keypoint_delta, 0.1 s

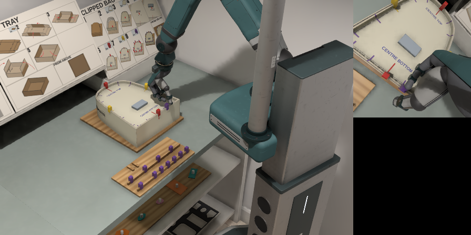R -38 1058 1495, 36 87 -34, -66 50 57, 15, tips 21 9 124, 20 38 111, 6 40 64. Base. Camera 1979, 0 60 80, 100 -1 0

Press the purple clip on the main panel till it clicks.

R511498475519484491515494493t500500500i500500500m499500501
